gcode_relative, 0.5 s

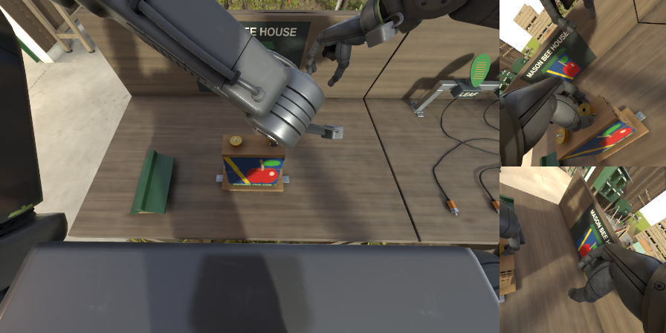R 482 -151 311, 0 0 -100, 77 64 0, 40, tips 13 13 104, 20 66 105, 5 66 105, -8 34 56, -18 33 50. L 373 -50 233, 0 1 -100, -100 1 0, 20, tips 13 -24 104, 20 -56 105, 6 -57 105, -9 -36 47, -19 -36 42. Base. Camera 119 0 564, 47 1 -88, 1 -100 0

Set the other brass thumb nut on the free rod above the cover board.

T1 G91 G1 X0.0 Y0.0 Z0.0 A0.0 B0.0 C0.0 S40.5
T2 G91 G1 X3.0 Y-1.4 Z0.7 A0.0 B0.0 C0.0 S4.9
T2 M100 (thumb) -1.1 0.3 0.3
T2 M100 (index) 0.9 1.4 0.4
